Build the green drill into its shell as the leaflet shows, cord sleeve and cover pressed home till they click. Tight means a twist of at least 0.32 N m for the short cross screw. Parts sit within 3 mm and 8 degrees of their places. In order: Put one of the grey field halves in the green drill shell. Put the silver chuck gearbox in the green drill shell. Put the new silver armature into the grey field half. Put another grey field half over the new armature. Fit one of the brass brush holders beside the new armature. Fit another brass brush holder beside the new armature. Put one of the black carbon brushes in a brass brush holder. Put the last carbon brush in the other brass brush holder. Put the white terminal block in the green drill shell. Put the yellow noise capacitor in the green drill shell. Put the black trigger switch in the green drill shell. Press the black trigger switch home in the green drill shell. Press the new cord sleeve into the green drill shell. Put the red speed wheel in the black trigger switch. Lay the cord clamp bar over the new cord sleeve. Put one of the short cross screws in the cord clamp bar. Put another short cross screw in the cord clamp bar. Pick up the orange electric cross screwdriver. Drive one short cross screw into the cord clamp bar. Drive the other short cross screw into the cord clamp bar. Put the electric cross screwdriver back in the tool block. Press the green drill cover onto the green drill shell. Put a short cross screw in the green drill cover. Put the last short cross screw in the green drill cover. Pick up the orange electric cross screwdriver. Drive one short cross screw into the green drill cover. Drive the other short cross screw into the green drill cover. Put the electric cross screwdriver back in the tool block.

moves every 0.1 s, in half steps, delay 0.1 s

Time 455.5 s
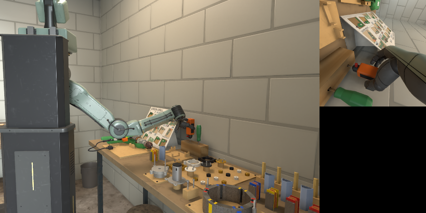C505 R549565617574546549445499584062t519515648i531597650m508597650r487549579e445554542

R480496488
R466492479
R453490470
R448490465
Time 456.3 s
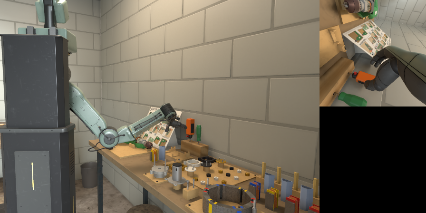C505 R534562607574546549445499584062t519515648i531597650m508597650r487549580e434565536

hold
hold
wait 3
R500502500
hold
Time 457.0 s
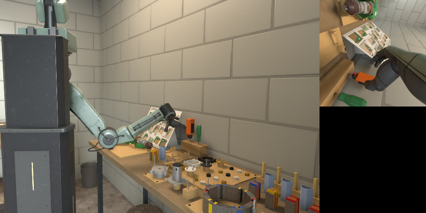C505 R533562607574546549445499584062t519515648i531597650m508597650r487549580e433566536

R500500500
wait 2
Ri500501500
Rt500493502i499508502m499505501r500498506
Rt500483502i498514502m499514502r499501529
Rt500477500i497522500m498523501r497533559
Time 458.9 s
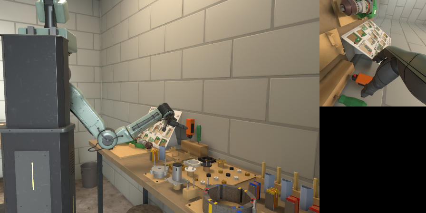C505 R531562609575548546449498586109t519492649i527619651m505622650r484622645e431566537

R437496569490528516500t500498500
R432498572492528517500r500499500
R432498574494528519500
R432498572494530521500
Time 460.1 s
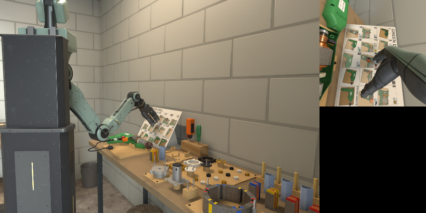C505 R487565654556582494514498599112t519490649i527622650m505622650r484622645e412565569

R436512570504528519500
R434514570506528520500
R435518568508528520500
R435518568510528520500
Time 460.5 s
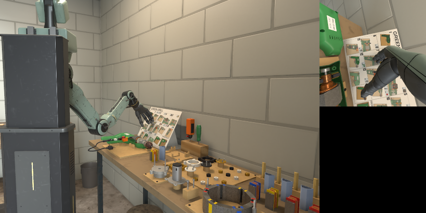C505 R471569669540590485536499593112t519490649i527622650m505622650r484622645e407560581

R437520567510528519500
R437522567510528519500
R435524568513528517500
R435526568513528517500
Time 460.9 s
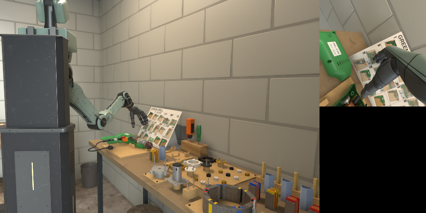C505 R456574684523596485556500583112t519490649i527622650m505622650r484622645e402553591

R435528566513528517500
R435528566515528515500
R436528564518528514500
R436528562518528512500
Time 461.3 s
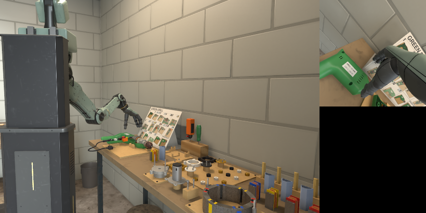C505 R441580699508599491573500568112t519490649i527622650m505622650r484622645e396546599

R446524552514524511500
R464516537511516508500
R479508520507510504500
R492504507
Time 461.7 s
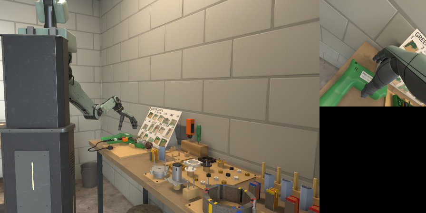C505 R430585710500600499583500556112t519490649i527622650m505622650r484622645e391540605

hold
hold
hold
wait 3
R500510498
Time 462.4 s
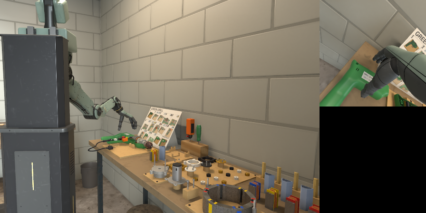C505 R430585710500600500584500555112t519490649i527622650m505622650r484622645e391539606

R498526498
R499548496
R499562496500498502500
R498558498
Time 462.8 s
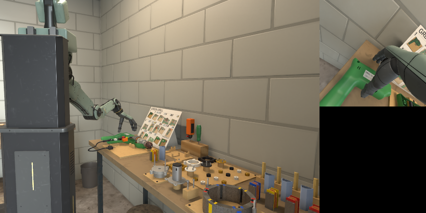C505 R430591710500600500584500555112t519490649i527622650m505622650r484622645e390541605

R500544500
R500530500
R498520500
R498510500
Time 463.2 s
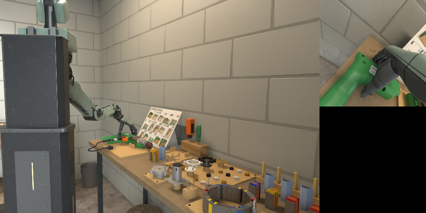C505 R430602709499600500583501556112t519490649i527622650m505622650r484622645e391541605

R500504500
hold
hold
hold
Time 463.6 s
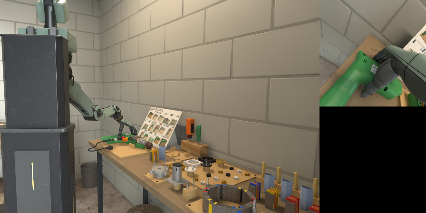C505 R430603709499600500583500556112t519490649i527622650m505622650r484622645e391541604

Rt500504500i500496500m500496500r500496500
Rt500505500i500495500m500495500r500495500
Rt500505500i500495500m500495500r500495500
Rt500504500i500495500m500495500r500495500
Rt500505500i500495500m500495500r500494500
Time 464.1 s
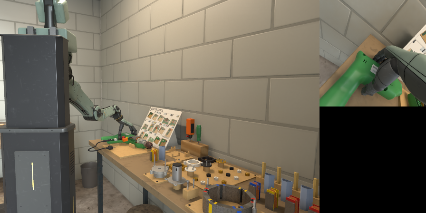C505 R430603709499600500583500556101t519496649i527616650m505617650r484617645e391541604

Ri500495500m500495500r500494500
Rt500504500i500495500m500495500r500494500
Rt500504500i500495500m500495500r500494500
Rt500504500i501495500m500495500r500495500
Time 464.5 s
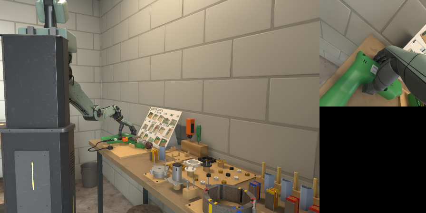C505 R430603709499600500583500556089t520501649i527609650m506610650r484609645e391541604

Rt500499500i501495500m500495500r500499500
Rt500505500i500497500m500499500r500499500
Rt500519501i500492501m500497500r500497500
Rt501532499i499486500m500494500r500496500
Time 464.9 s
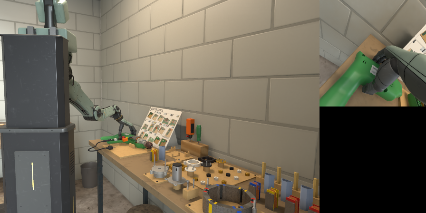C505 R430603709499600500583501556086t520502649i527606650m506607650r484607645e391541604

Rt501535498i499482500m500491499r500495500
Rm500490499r500494500
Rt501533497i500481499
Rm500490499
hold
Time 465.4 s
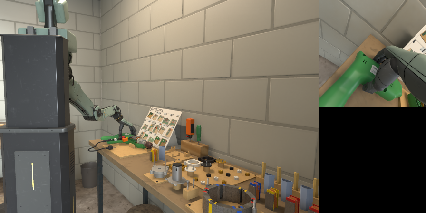C505 R430603709499600500583501556083t520505649i527606650m505607650r484607645e391541604

hold
R500486500
R500466498
R504440493
R508422483
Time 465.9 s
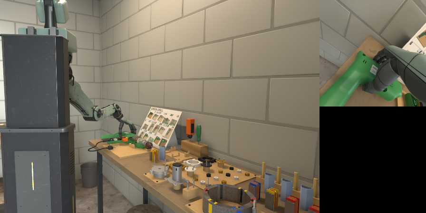C505 R430598709499600500583500556083t521505649i527606650m505607650r484607645e391542604

R516430464
R524450444
R531458431t499533497
R535458421
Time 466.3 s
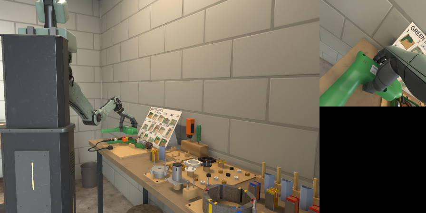C505 R434585700500600501583500556083t521505649i527606650m505607650r484607645e392548599

R538462414
R539470410
R540480408
R540492406
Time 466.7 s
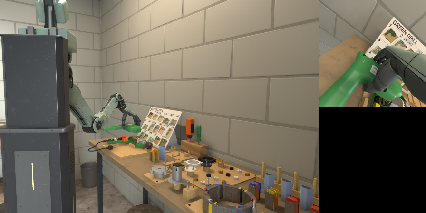C505 R442577681500600501583500556083t520505649i527606650m505607650r484607645e395558589

R542504407
R542512407
R539518410
R536520418
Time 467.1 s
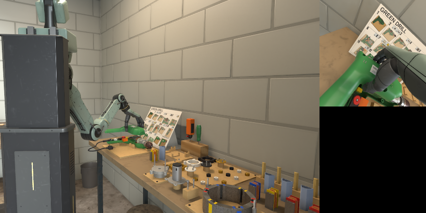C505 R451578661500600501583500556083t520505649i527606650m505607650r484607645e398567576

R527520438498498502500
R516522464
R507518485
R500508498
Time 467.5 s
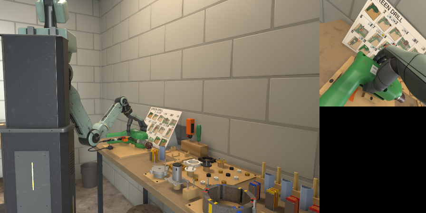C505 R456583649499600500583501556083t520505649i527606650m505607650r484607645e399572566

hold
Rt498533497m501490499
hold
hold
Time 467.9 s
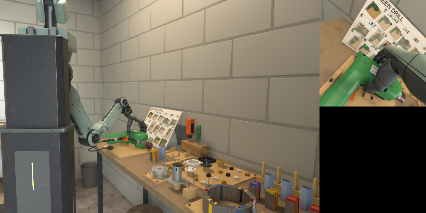C505 R456584649499600500583501556083t519504649i527606650m505607650r484607645e398573565

hold
hold
R502510500498500500500t501548493i500473498m500486499r501492500
R502522500496500497500t502552491i500471497m500485498
R500526500t502553490i499470497m500483498r501491500
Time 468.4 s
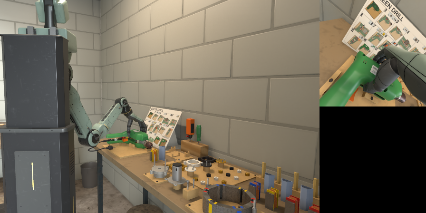C505 R456585649499600500583501556083t519505649i527606650m506607650r484607645e398573565

R500522500498500500500
R500518500
R500518500
R500522498
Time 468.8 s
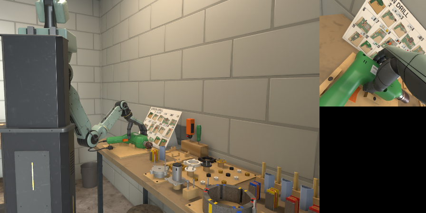C505 R456590650500600498583501556082t519505649i526606650m505607650r484606645e397573564

R500528498
R500532498
R500534498t504554490i500470497r500492500
R500536498
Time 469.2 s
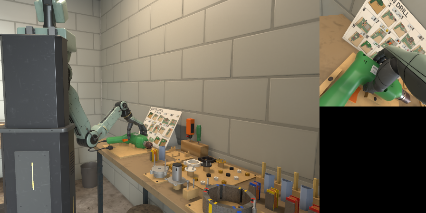C505 R456590650500600499583500556082t519505649i526606650m505607650r484606645e397573564

hold
hold
R500530498
R500522498
R500514498
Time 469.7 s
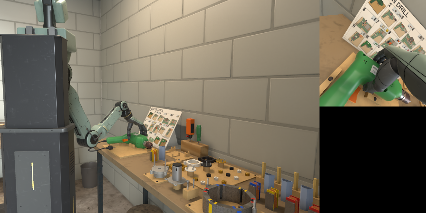C505 R456590650500600498582501557082t520505649i527606650m505606650r484606645e397573564

R500504498
R500498498
R500492498
hold
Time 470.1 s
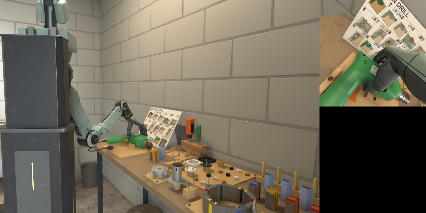C505 R456590650500600498582501557082t520505649i527606650m505606650r484606645e397574564

hold
hold
R500498500t501528498i500485499m500492499r500496500
R500500500t500499500i500499500m500499500r500499500
Ri500501500m500501500r500501500
